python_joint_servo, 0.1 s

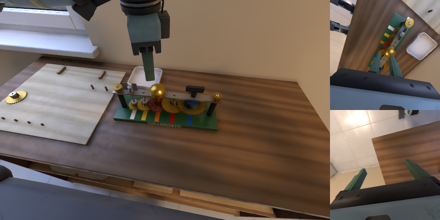R joints 50 107 2 121 115 -97 31, 356 -437 984, 0 0 -100, 0 100 0, 110. L joints 142 27 -83 100 109 -101 5, 474 92 1001, 1 -1 -100, 95 32 0, 24. Torso joints 302. Base. Head 9 52. Camera 220 12 1195, 60 10 -79, 16 -99 0
right.servo_j([0.880, 1.873, 0.040, 2.119, 2.001, -1.697, 0.539])
right.gripper.move(0.110)
left.servo_j([2.484, 0.473, -1.452, 1.749, 1.905, -1.763, 0.080])
left.gripper.move(0.024)
torso.move(0.302)
base.move(0.000, 0.000, 0.000)
head.move(0.163, 0.915)

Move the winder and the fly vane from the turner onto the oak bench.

right.servo_j([0.877, 1.873, 0.040, 2.120, 1.998, -1.695, 0.539])
left.servo_j([2.463, 0.569, -1.452, 1.746, 1.879, -1.791, -0.182])
torso.move(0.303)
head.move(0.161, 0.915)
